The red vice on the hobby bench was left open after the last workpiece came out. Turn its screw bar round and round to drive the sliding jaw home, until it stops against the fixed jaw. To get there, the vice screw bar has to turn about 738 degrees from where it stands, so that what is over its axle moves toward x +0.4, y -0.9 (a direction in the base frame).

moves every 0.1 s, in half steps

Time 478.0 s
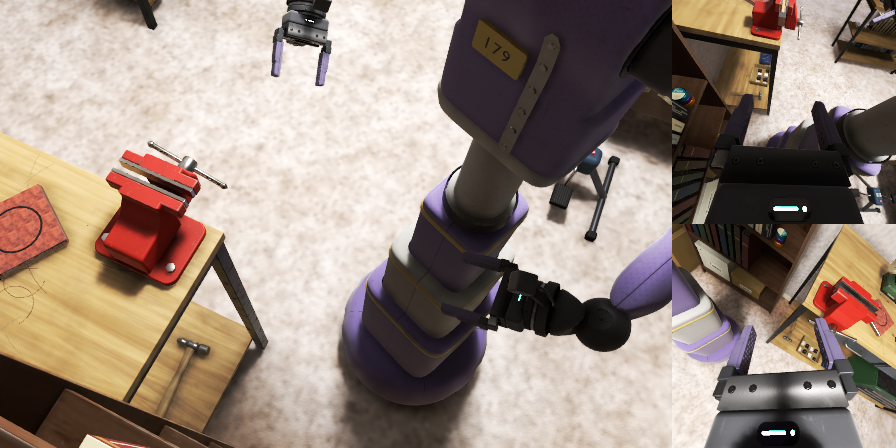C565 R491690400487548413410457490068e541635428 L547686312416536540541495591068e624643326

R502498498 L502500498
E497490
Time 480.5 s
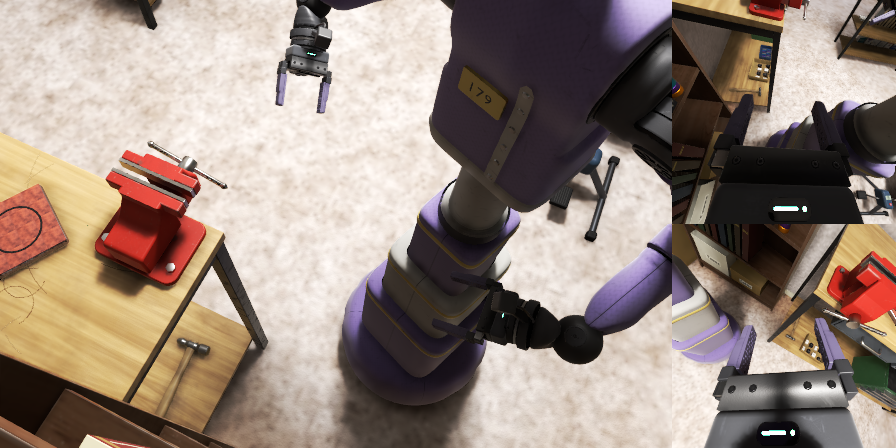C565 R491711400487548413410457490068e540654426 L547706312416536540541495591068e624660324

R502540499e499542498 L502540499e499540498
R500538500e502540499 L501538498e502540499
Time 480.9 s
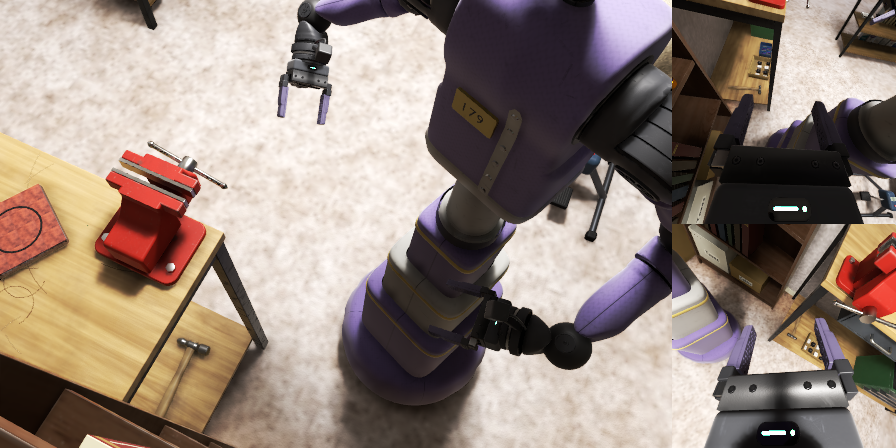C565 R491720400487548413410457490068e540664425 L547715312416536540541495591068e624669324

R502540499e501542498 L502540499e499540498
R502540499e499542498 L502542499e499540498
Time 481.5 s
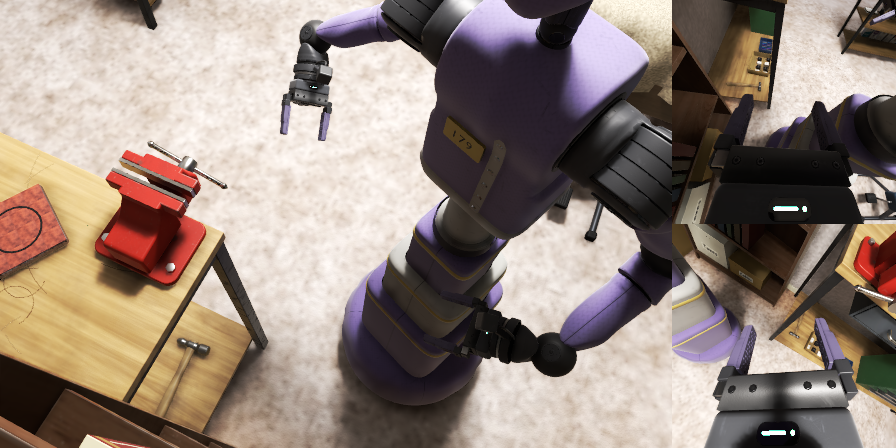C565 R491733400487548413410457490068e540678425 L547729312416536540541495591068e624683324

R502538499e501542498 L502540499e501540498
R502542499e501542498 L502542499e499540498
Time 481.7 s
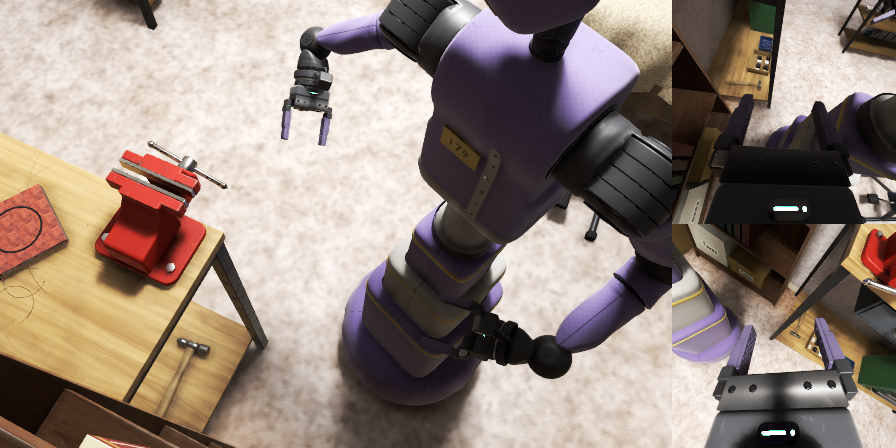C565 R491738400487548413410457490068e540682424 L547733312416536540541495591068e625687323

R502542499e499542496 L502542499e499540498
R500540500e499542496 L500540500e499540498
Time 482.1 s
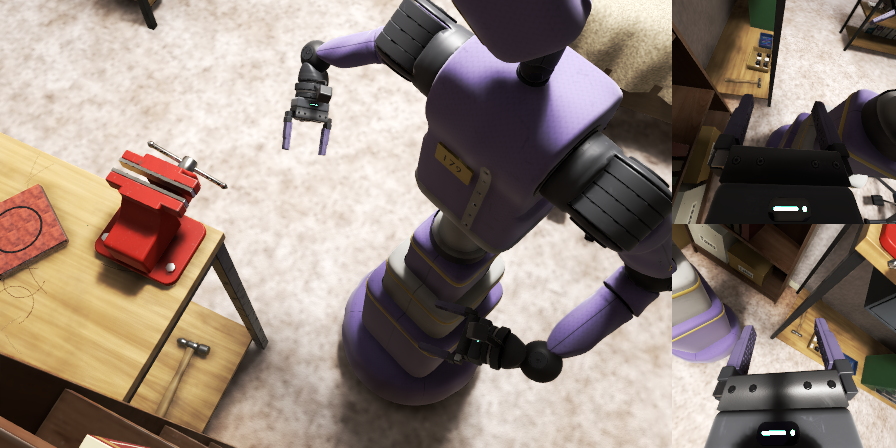C565 R491747400487548413410457490068e540692424 L547742312416536540541495591068e625696323

R502540499e501540498 L502542499e499540498
R502542499e499542496 L502542499e499540498
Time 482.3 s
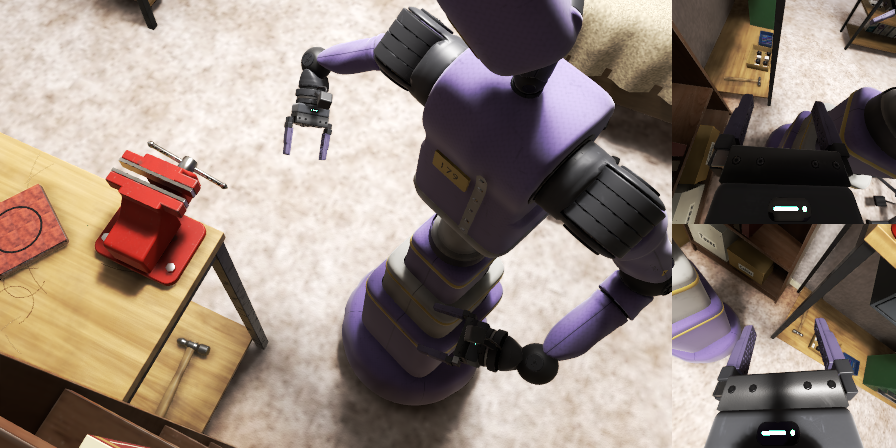C565 R491752400487548413410457490068e540696424 L547747312416536540541495591068e625700323

R502542499e499542496 L502542499e499540498
R502540499e499542496 L501540498e499540498
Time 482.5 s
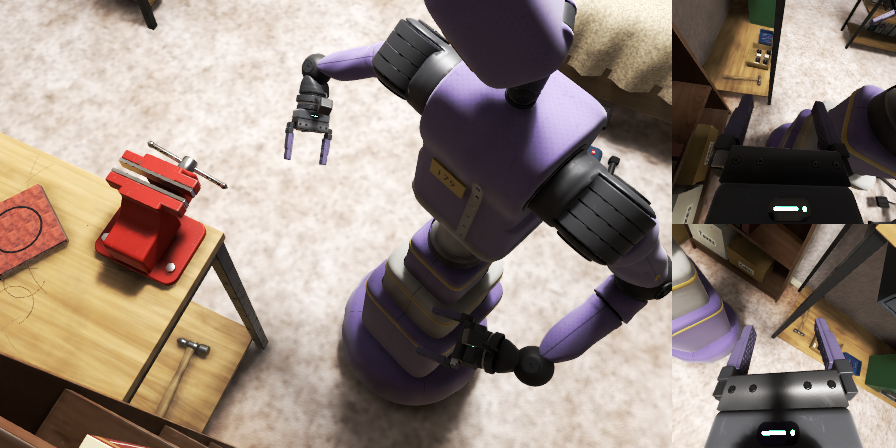C565 R491756400487548413410457490068e540701423 L547752312416536540541495591068e625705323

R502536499e501540498 L501536498e501538498
R499530498e506538498 L500530500e505534497
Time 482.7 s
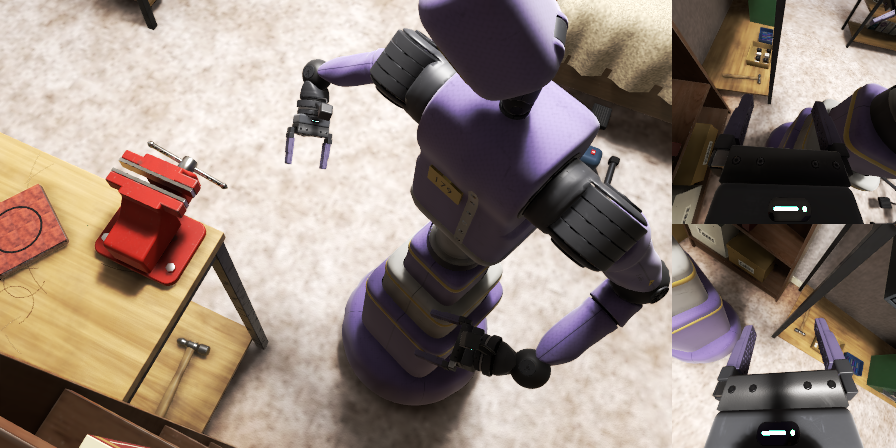C565 R491760400487548413410457490068e540705423 L547756312416536540541495591068e625709322

R500522500e506530500 L500522500e507528496
R502512499e504518499 L502514499e503516497
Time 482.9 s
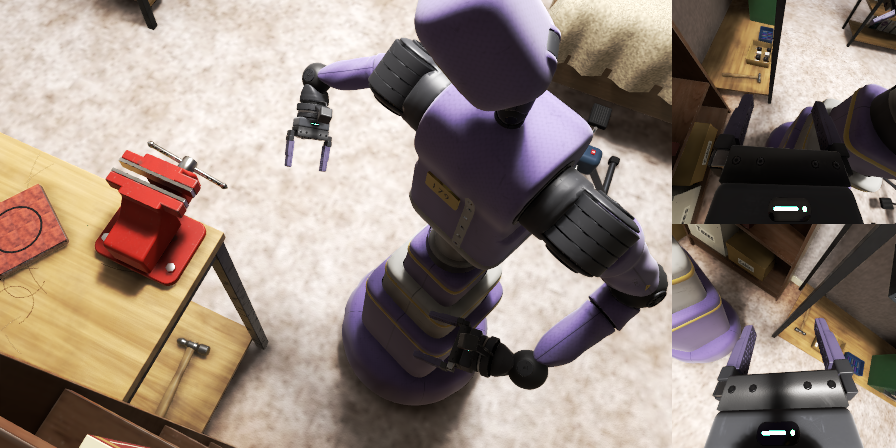C565 R491762400487548413410457490068e540709423 L547758312416536540541495591068e625712322

R502504499e501508498
hold
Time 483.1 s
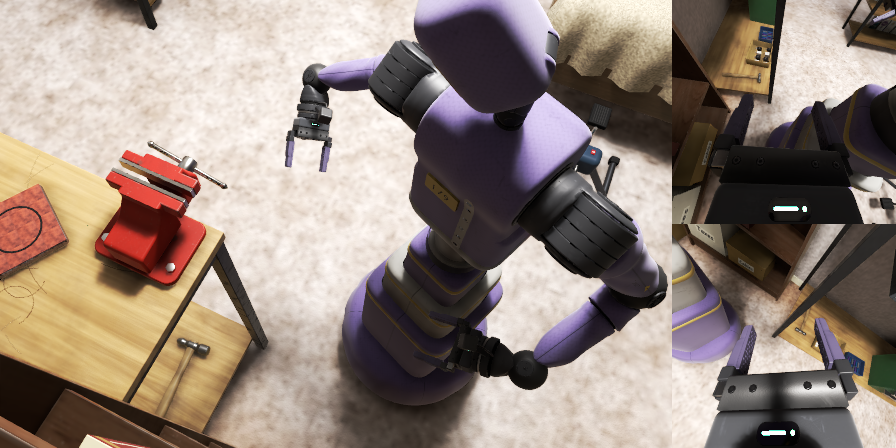C565 R491763400487548413410457490068e541710423 L547758312416536540541495591068e626713322

hold
R475490492499502498460
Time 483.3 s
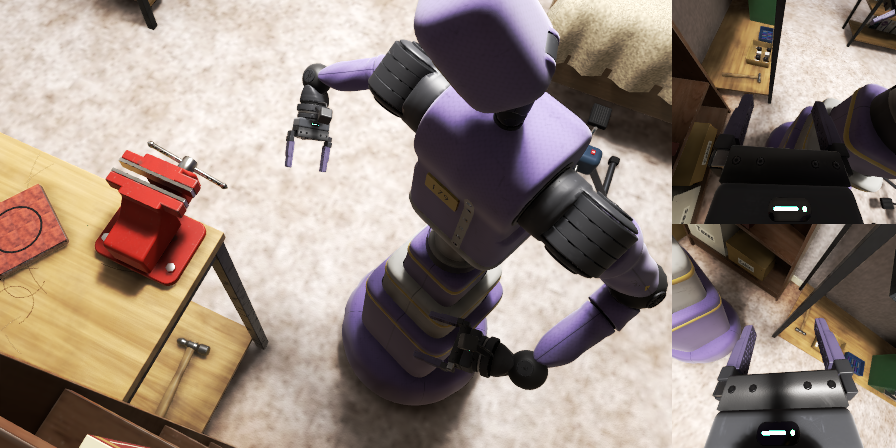C565 R490762400487548413410458490068e541710423 L547758312416536540541495591068e626713322

R446480485497506497460
R424472479494516491460
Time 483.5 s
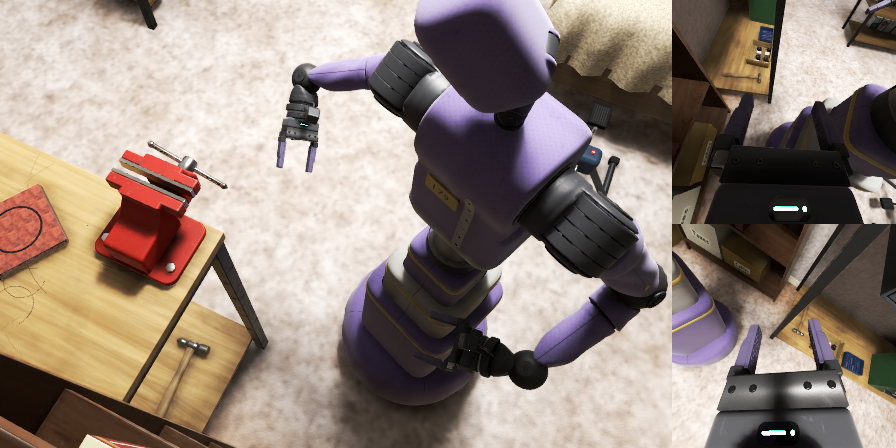C565 R483760398485547413409459494047e537710423 L547758312416536540541495591068e626713322

R412464474493524488460
R417462475490528484460
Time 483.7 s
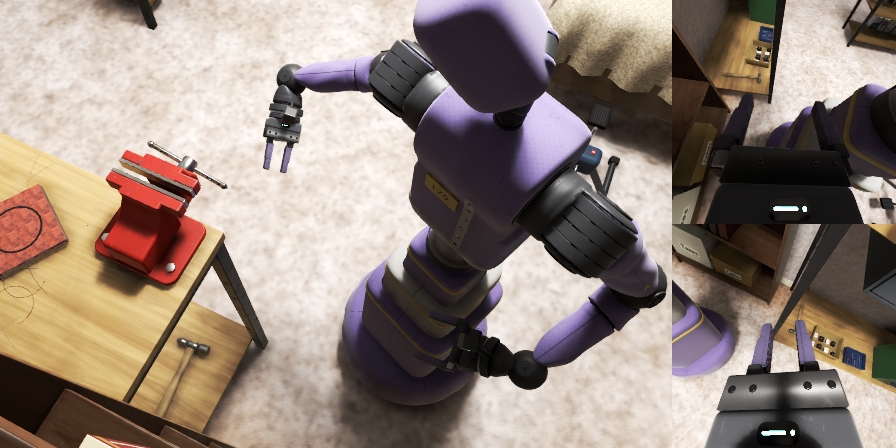C565 R473756395479545413407465504018e533711422 L547758312416536540541495591068e626713322

R428466478489532482500
R439470481489532482500
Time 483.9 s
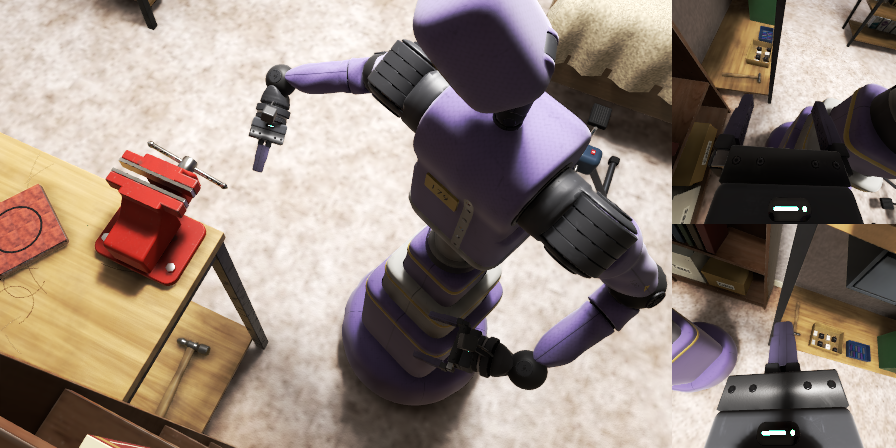C565 R465752393472544414405472517000e530711422 L547758312416536540541495591068e626713322

R446472485487532483500
R451474488487534483500
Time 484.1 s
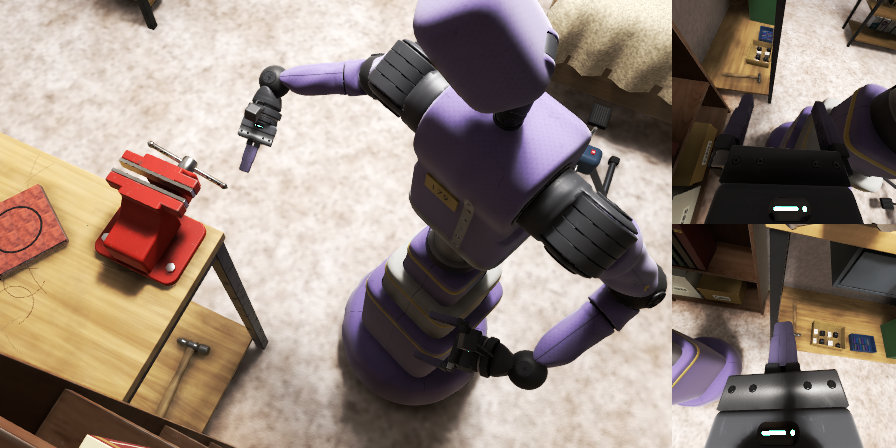C565 R459750391465542416406480529000e528712421 L547758312416536540541495591068e626713322

R454478490489532482500
R458478490489532482500
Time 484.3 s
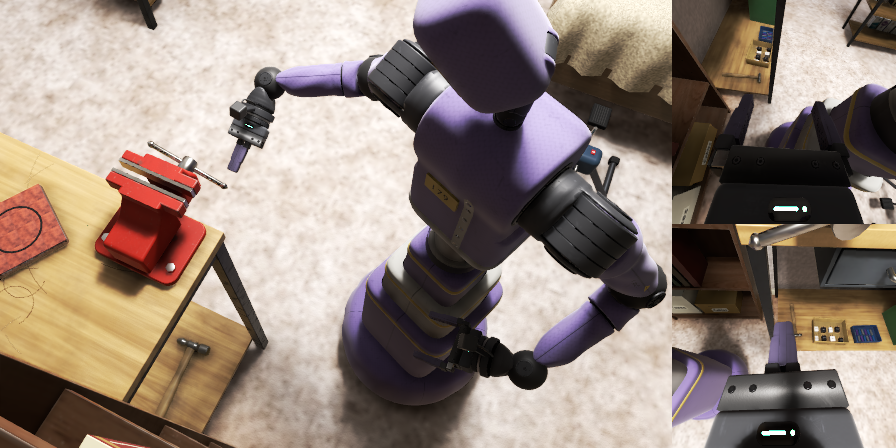C565 R454747390458541419409488541000e527712420 L547758312416536540541495591068e626713322

R461480494490532484500
R470484496490526486500
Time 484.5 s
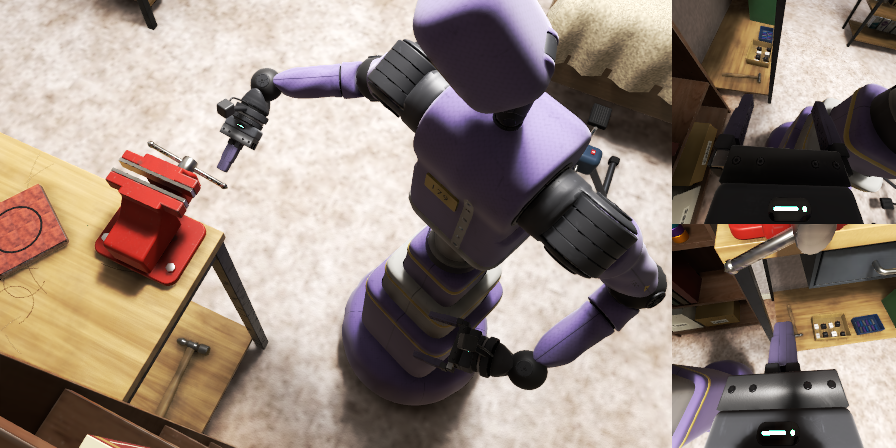C565 R450745390452541423414495551000e527712420 L547758312416536540541495591068e626713322

R478488495493520489500
R489492499497512495500
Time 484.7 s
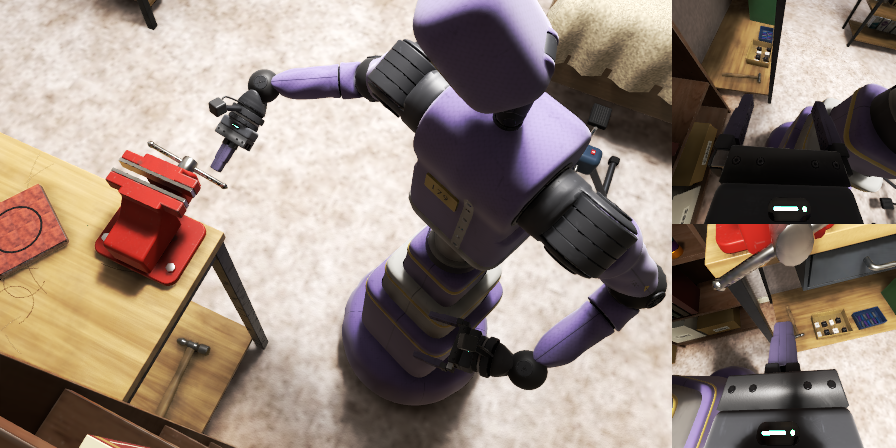C565 R447744389448541425418499557000e526712420 L547758312416536540541495591068e626713322

hold
hold
hold
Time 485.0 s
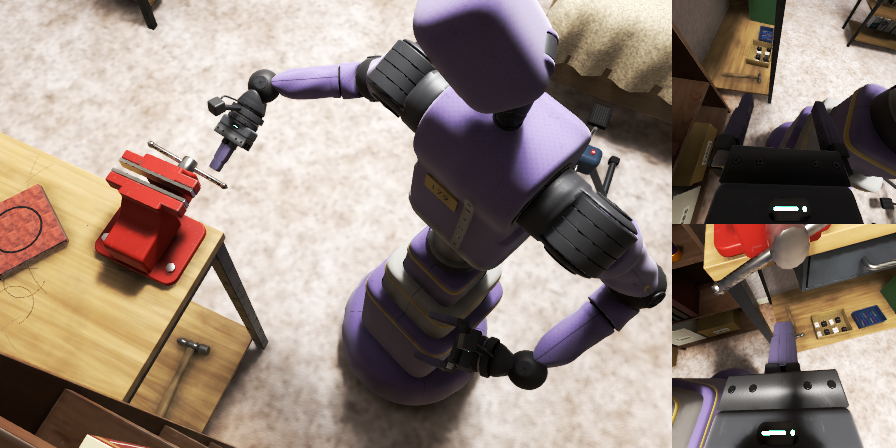C565 R447744389448541425418500557000e527712420 L547758312416536540541495591068e626713322

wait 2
R504498499
R506498500
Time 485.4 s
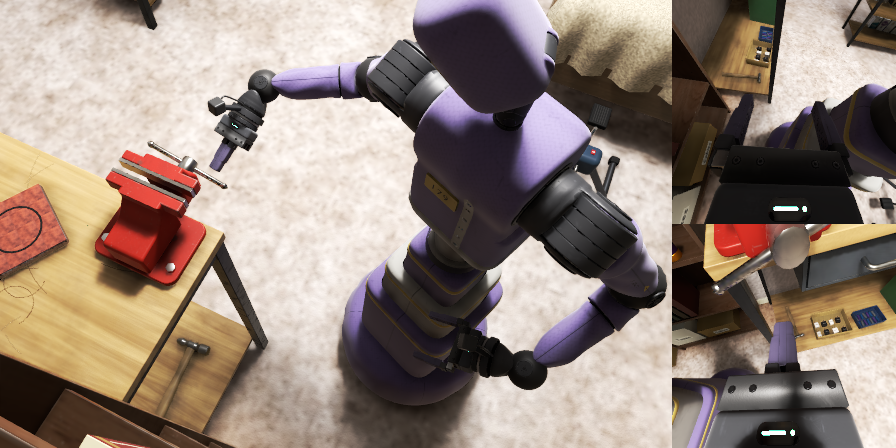C565 R447744389448541425418500557000e527712420 L547758312416536540541495591068e626713322

hold
hold
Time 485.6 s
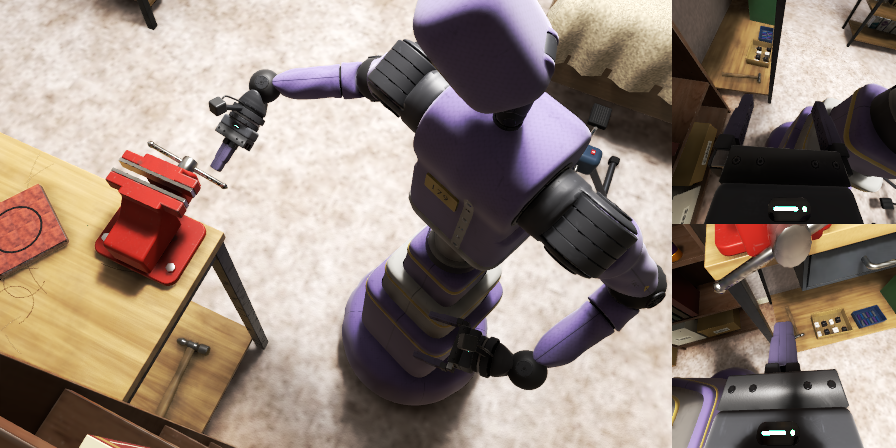C565 R448744389448541425418500557000e527712420 L547758312416536540541495591068e626713322

hold
R495496481
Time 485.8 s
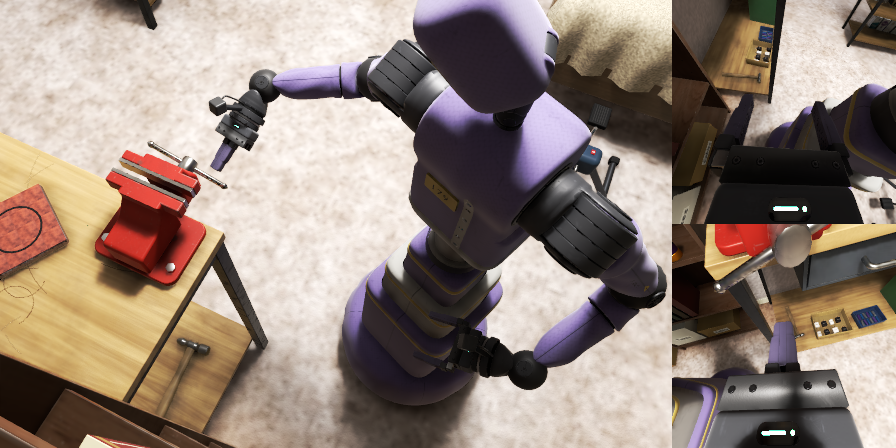C565 R448744389448541425418500557000e527712420 L547758312416536540541495591068e626713322

R490494461
R489492451
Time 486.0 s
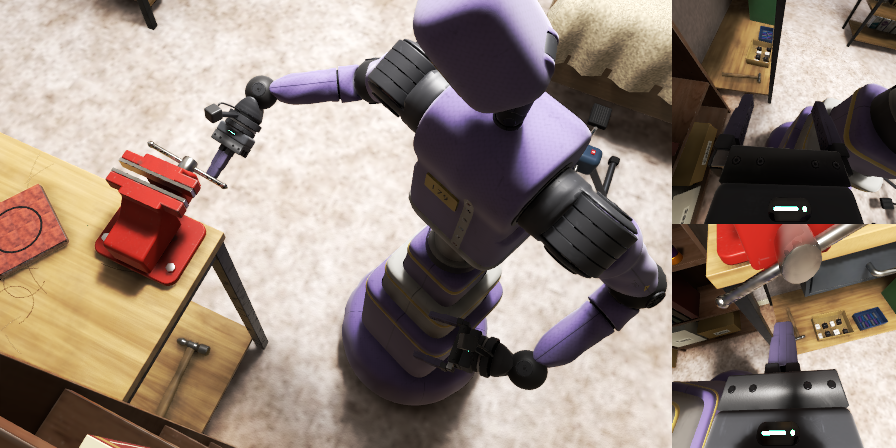C565 R446744384448541425418500557000e526713419 L547758312416536540541495591068e626713322

R492490448
R503488456
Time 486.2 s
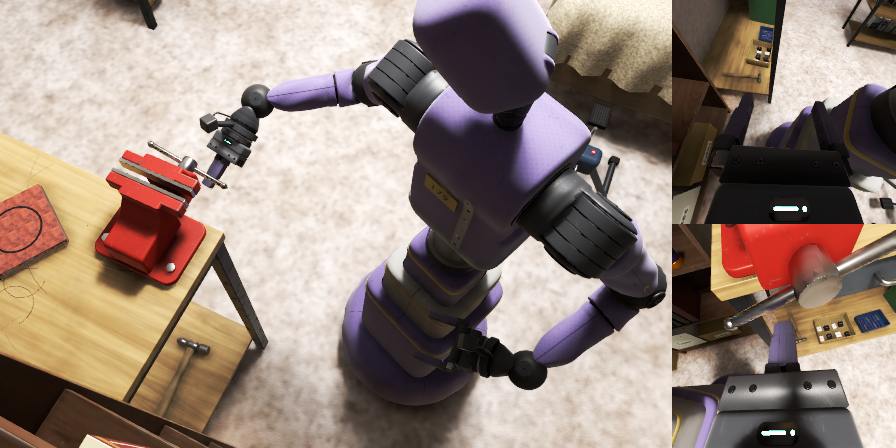C565 R445743378448541425418500557000e525714418 L547758312416536540541495591068e626713322

R512482468
R522476480
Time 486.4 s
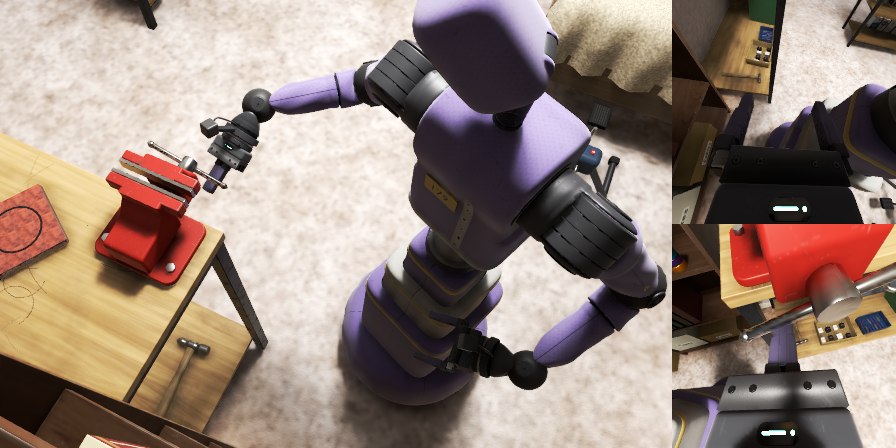C565 R446741375447541425418500557000e526714418 L547758312416536540541495591068e626713322

R526470487
R524458489
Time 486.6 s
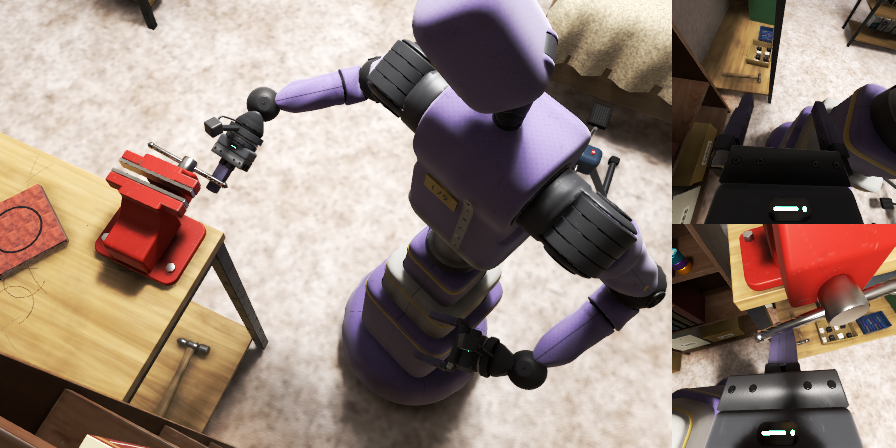C565 R449737374447541426418500558000e528713420 L547758312416536540541495591068e626713322

R522444488
R511432493
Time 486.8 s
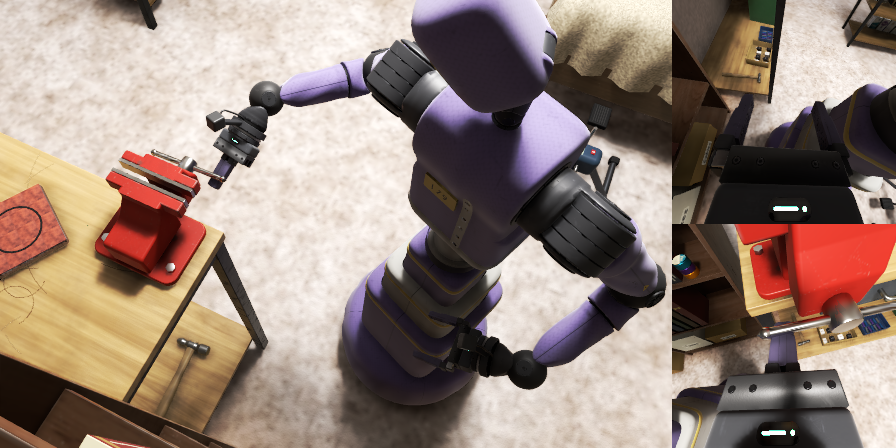C565 R451731374447541426418500558000e530711422 L547758312416536540541495591068e626713322

R496424499e482468527
R477426508
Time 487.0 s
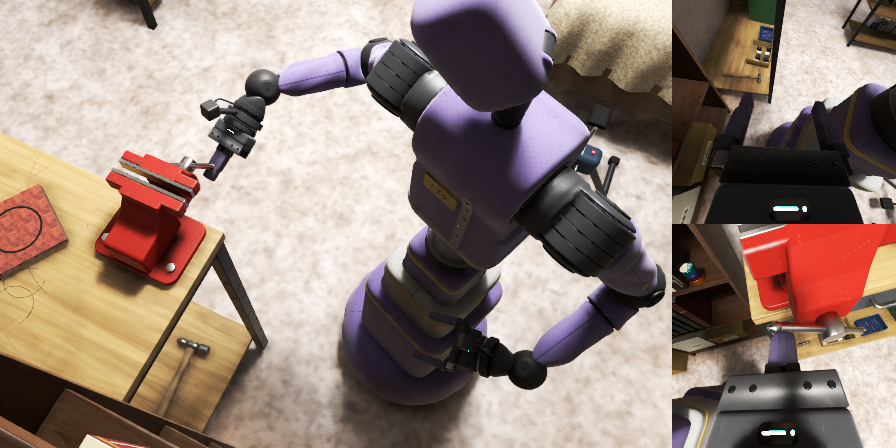C565 R449723374448541425418500557000e528707426 L547758312416536540541495591068e626713322

R459434517
R443452526
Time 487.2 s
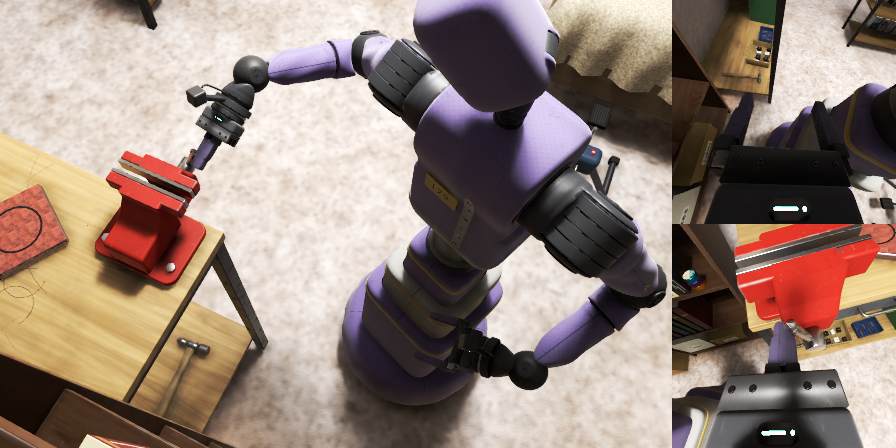C565 R444717376448541425418500557000e523704427 L547758312416536540541495591068e625713322

R432472531
R430494531
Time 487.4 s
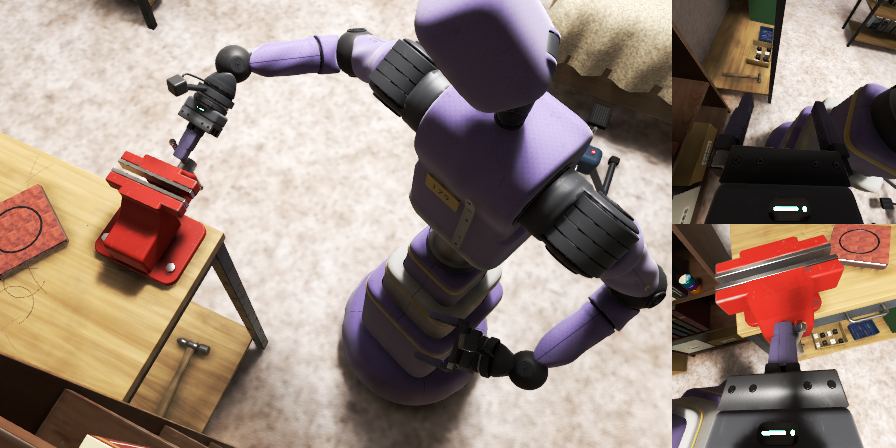C565 R436715379448541425418500557000e517703427 L547758312416536540541495591068e625713322

R432514533
R440540531
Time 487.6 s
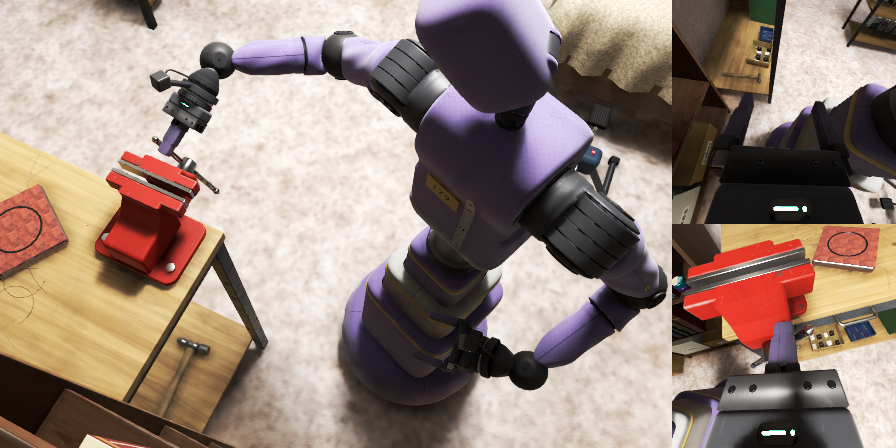C565 R429718382448541425418500557000e510702425 L547758312416536540541495591068e625713322

R451558526
R470570518
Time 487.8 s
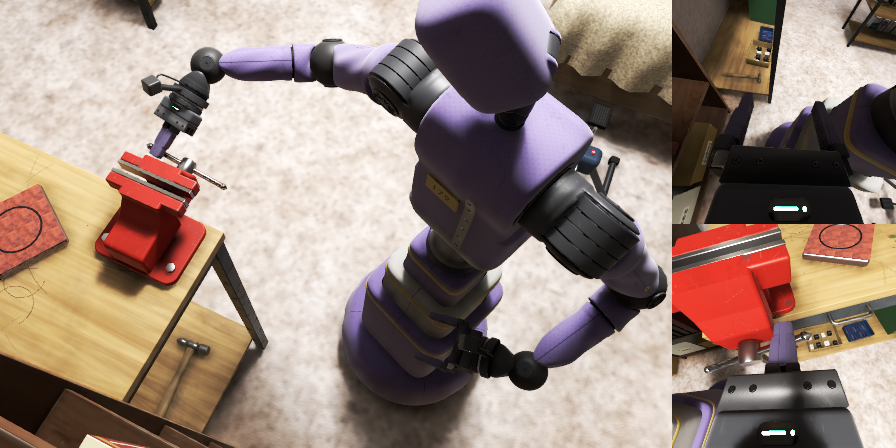C565 R424725384448540425418500557000e505703421 L547758312416536540541495591068e625713322

R490578509
R512580499
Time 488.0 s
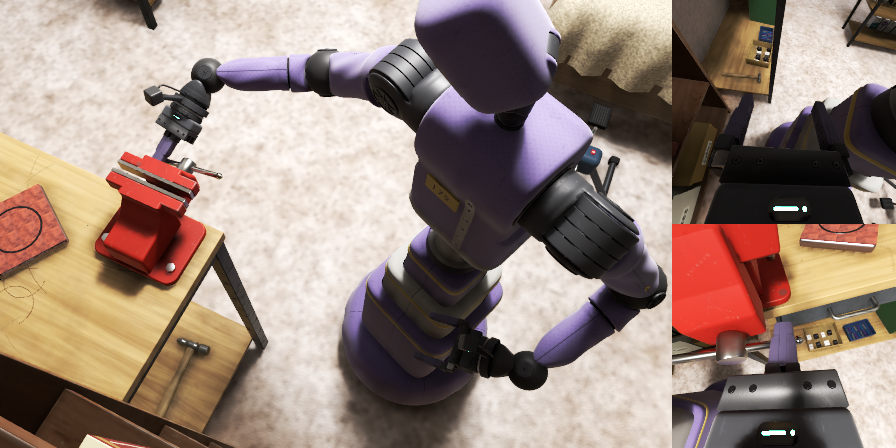C565 R424733384448540425418500557000e503705417 L547758312416536540541495591068e625713322

R532576489
R551566480
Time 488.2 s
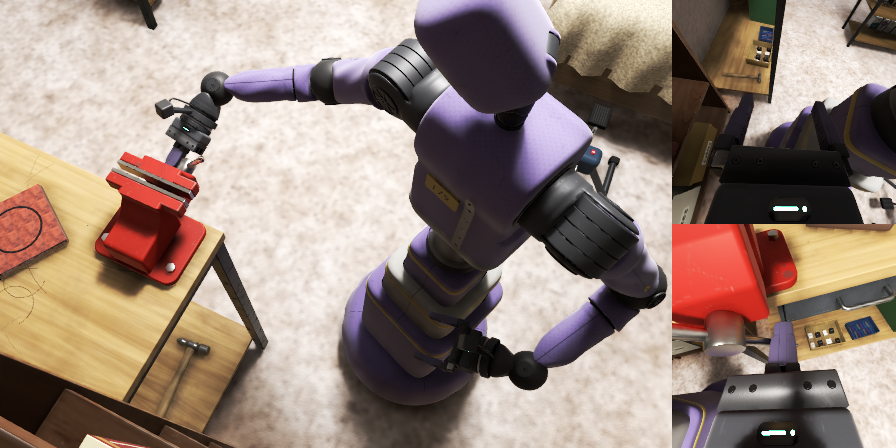C565 R427740383447540425418500557000e506708415 L547758312416536540541495591068e625713322

R563550473
R574526468
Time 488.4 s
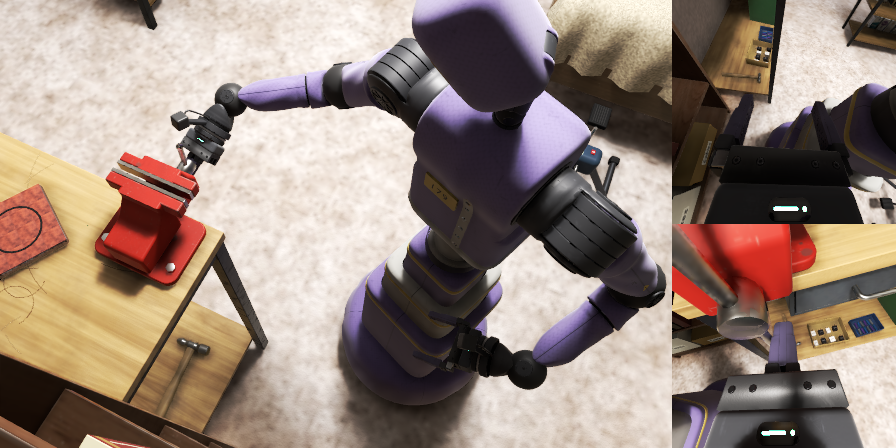C565 R433744380447540425418500558000e512711415 L547758312416536540541495591068e625713322

R579504462
R577478463
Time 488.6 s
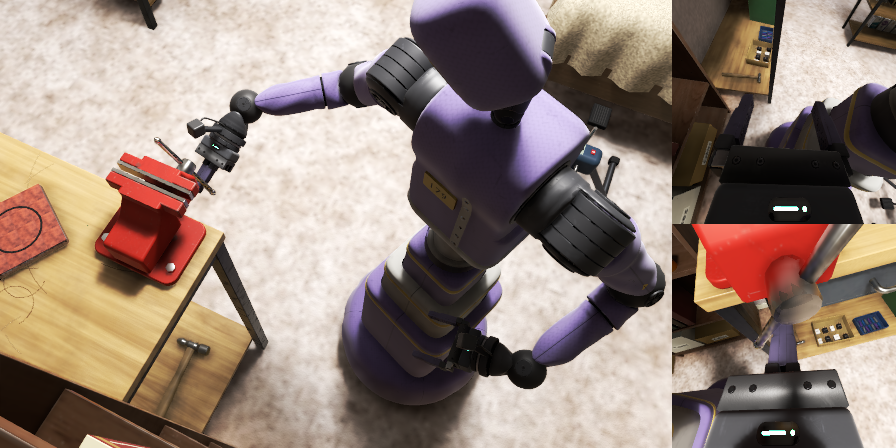C565 R441744377447541426418500558000e519713417 L547758312416536540541495591068e625713322

R569456465
R553438473e535474538
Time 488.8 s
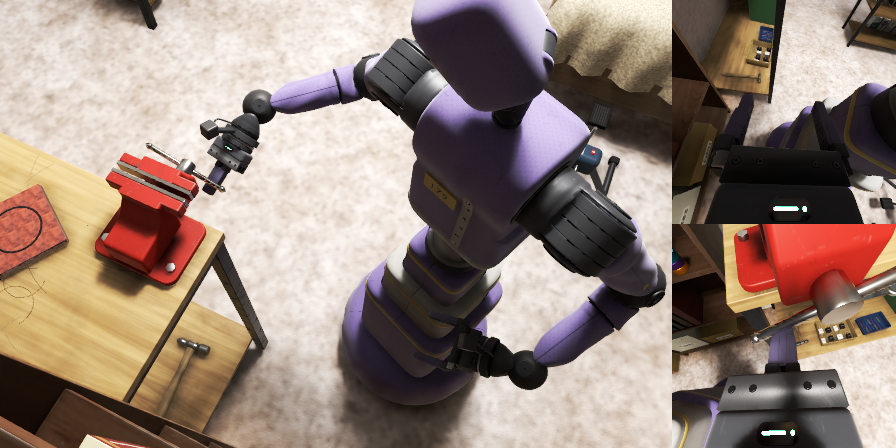C565 R448738373447541426418500558000e526712420 L547758312416536540541495591068e625713322

R532428481
R510422491
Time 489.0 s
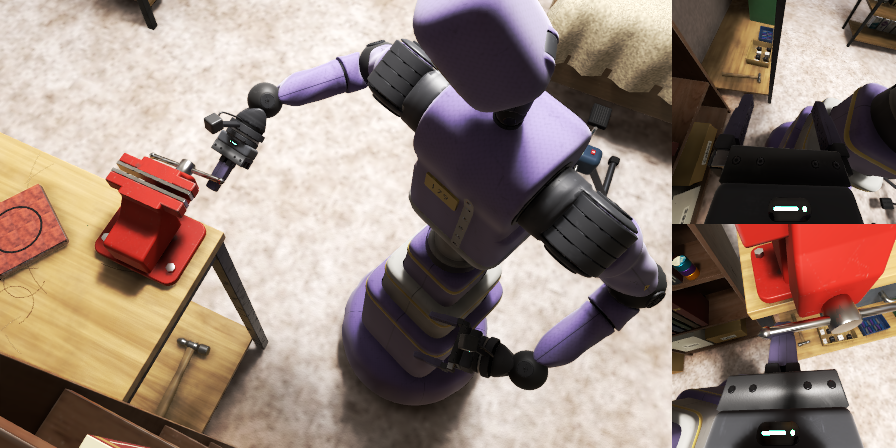C565 R450730372447541426418500558000e528708425 L547758312416536540541495591068e625713322

R490420501
R472426510
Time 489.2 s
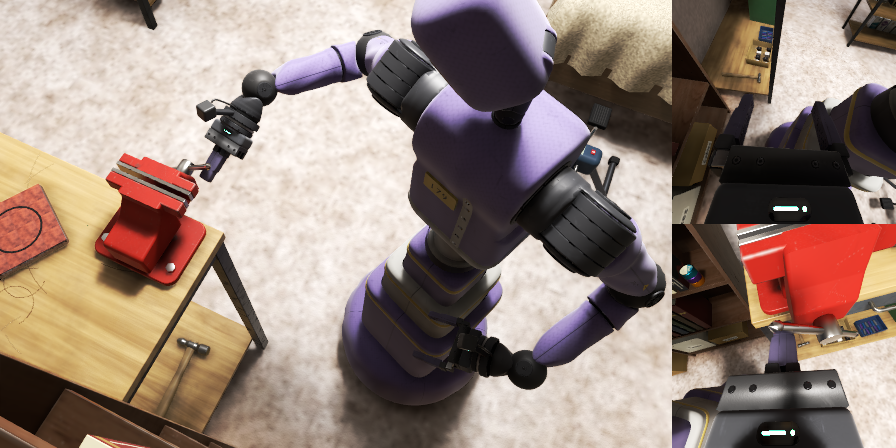C565 R448722373448541425418500557000e526705427 L547758312416536540541495591068e625713322

R457438518
R441456526
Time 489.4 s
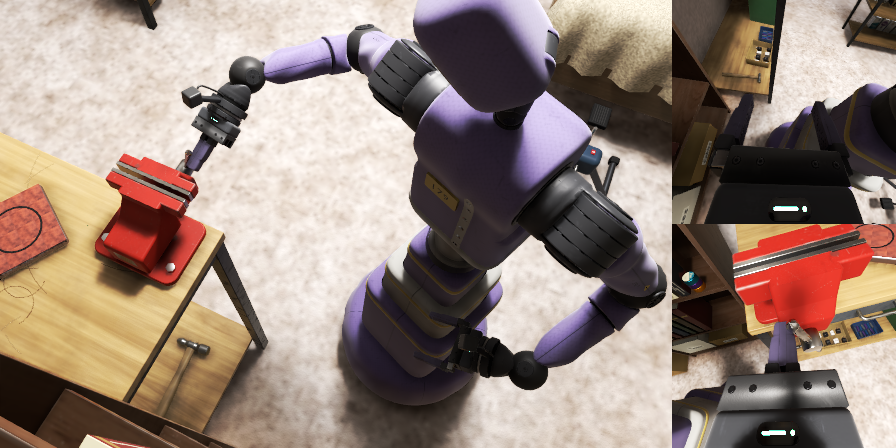C565 R442717375448541425418500557000e521702428 L547758312416536540541495591068e625713322

R432478531
R430502533
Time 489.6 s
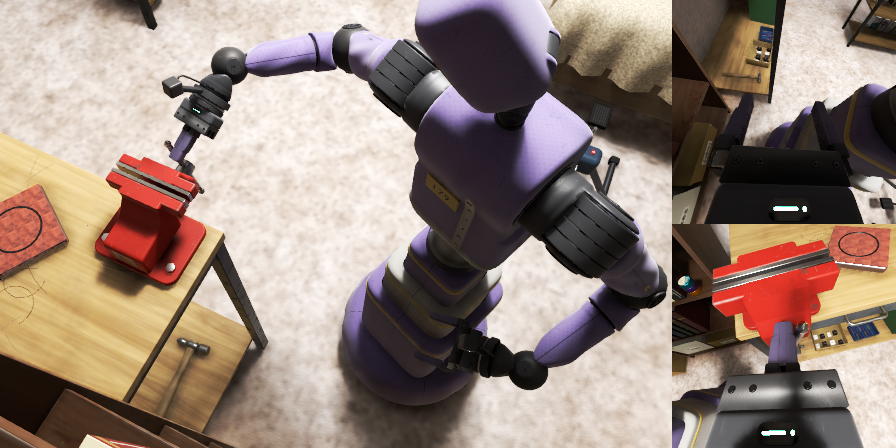C565 R435715378448541425418500557000e515701427 L547758312416536540541495591068e625713322

R432522533
R444544529
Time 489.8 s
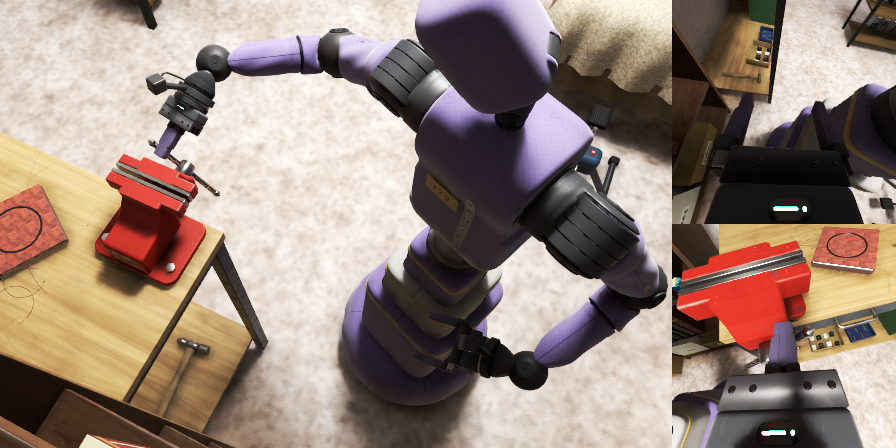C565 R428719381448540425418500557000e509701425 L547758312416536540541495591068e625713322

R457562524
R477574516
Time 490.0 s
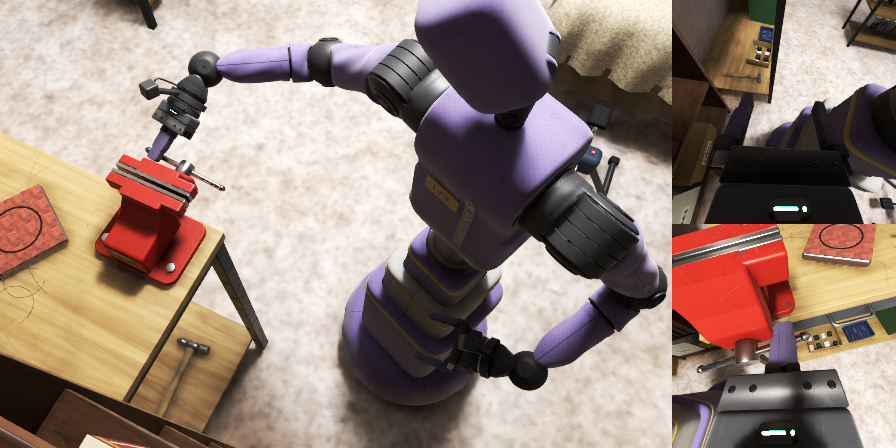C565 R423726383448540425418500557000e504702421 L547758312416536540541495591068e625713322

R496578507
R517578495
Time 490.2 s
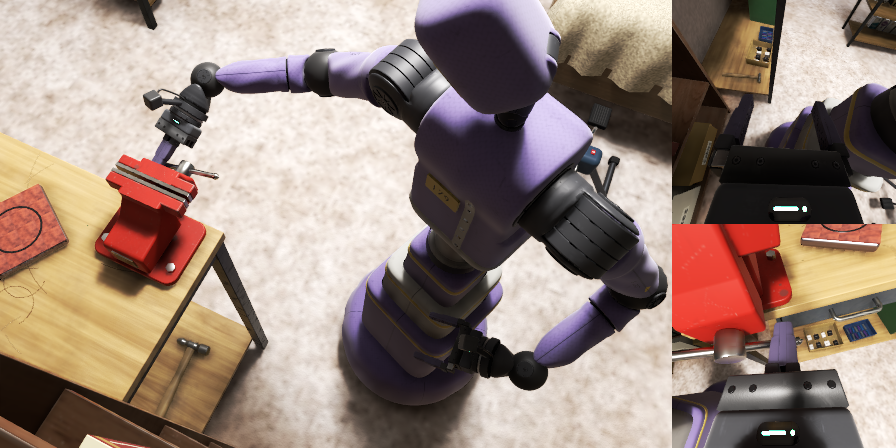C565 R423734383447540425418500557000e503704417 L547758312416536540541495591068e625713322

R536574486
R554562477
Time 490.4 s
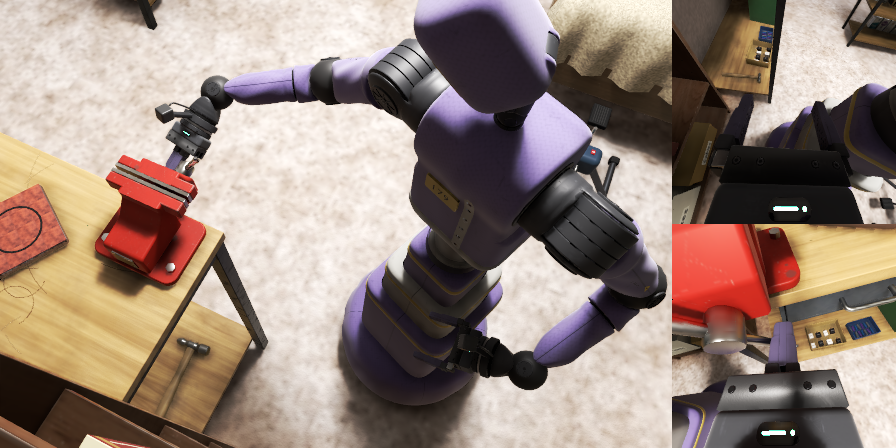C565 R427741381447540425418500557000e506708415 L547758312416536540541495591068e625713322

R567544472
R576518467
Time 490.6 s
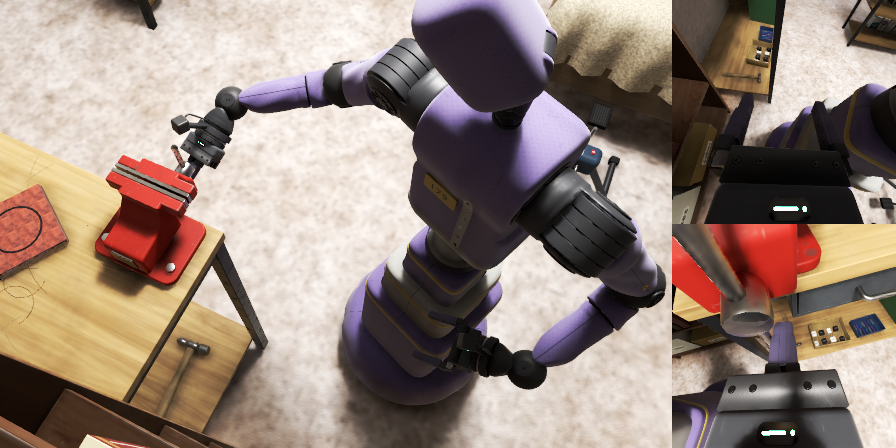C565 R434745378447540425418500558000e512711416 L547758312416536540541495591068e625713322

R579496462
R571478464e554492531
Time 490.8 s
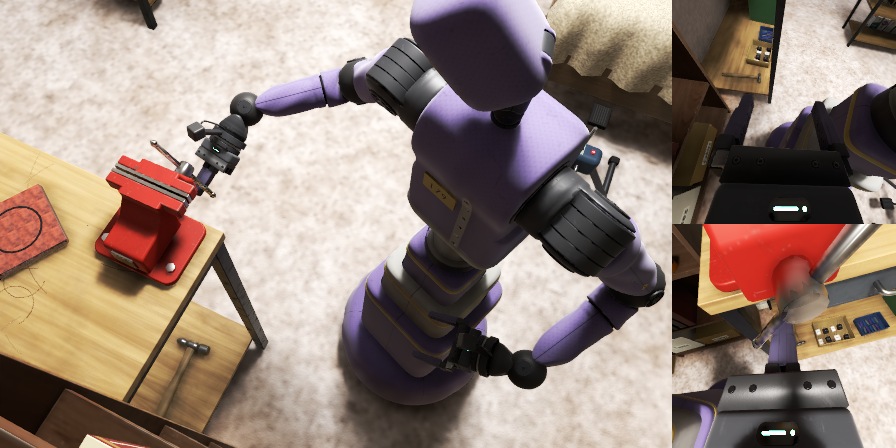C565 R441743375447541426418500558000e519712418 L547758312416536540541495591068e625713322

R556464470
R540462479
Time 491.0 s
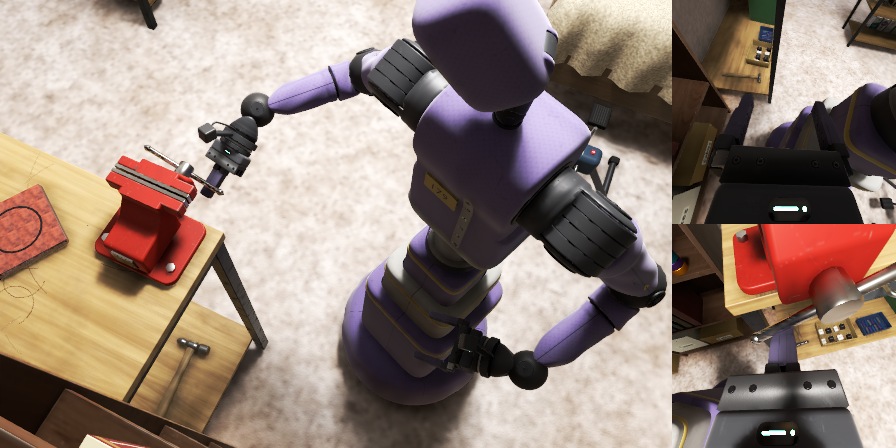C565 R446739372447541426418500558000e524710422 L547758312416536540541495591068e626713322

R526464487
R516470491
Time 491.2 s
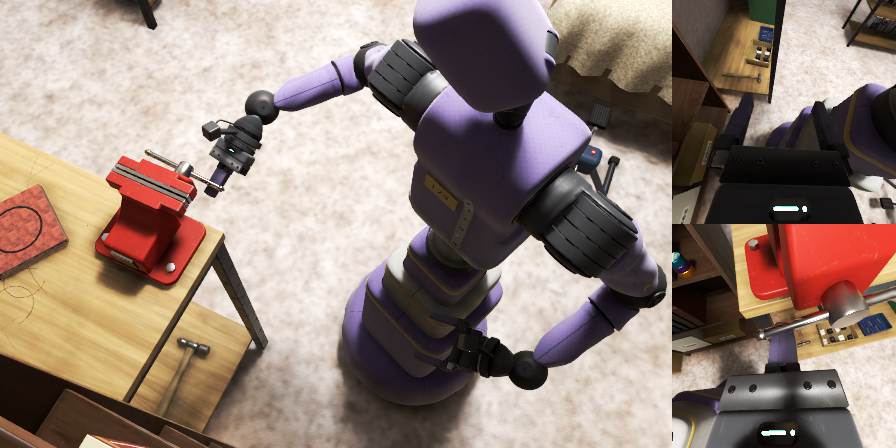C565 R448736371448541425418500557000e525708424 L547758312416536540541495591068e625713322

R511474493
R507480496
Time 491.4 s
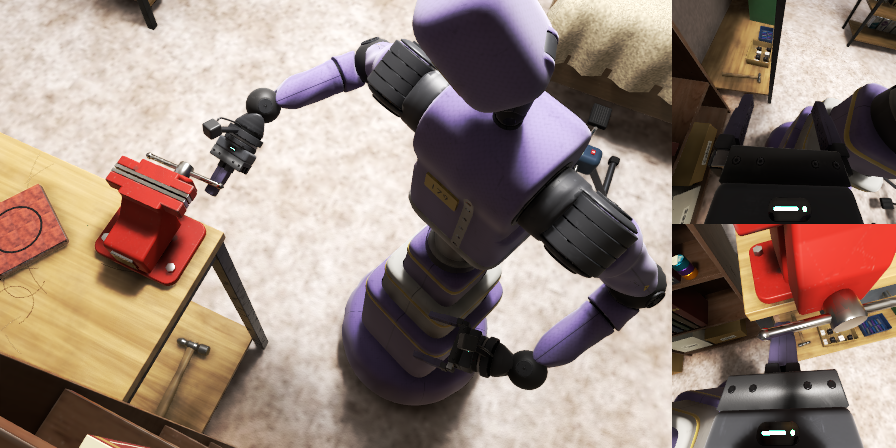C565 R449734371448541426418500557000e526707425 L547758312416536540541495591068e625713322

R506484498
R506484498
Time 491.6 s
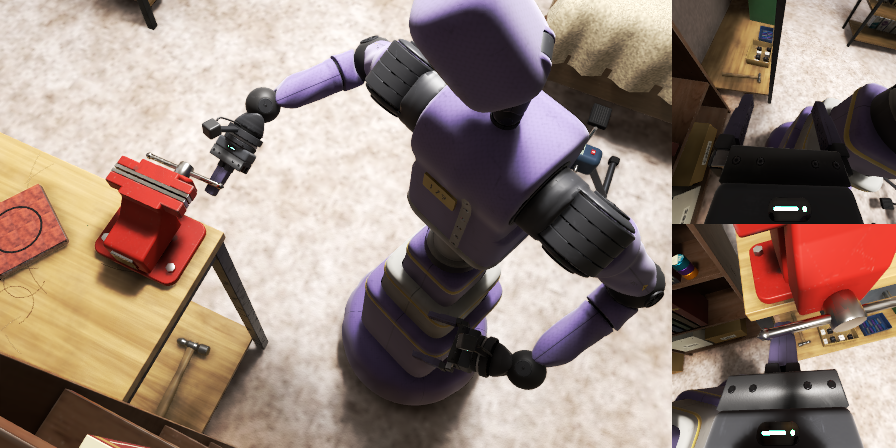C565 R449734371448542426418500557000e526707426 L547758312416536540541495591068e626713322

hold
hold
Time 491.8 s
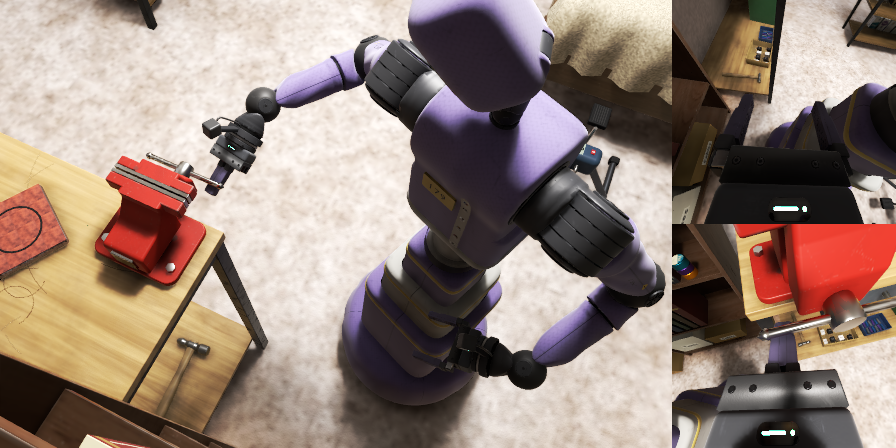C565 R449734371448542426418499557000e526707426 L547758312416536540541495591068e626713322

R505496503
R505504509
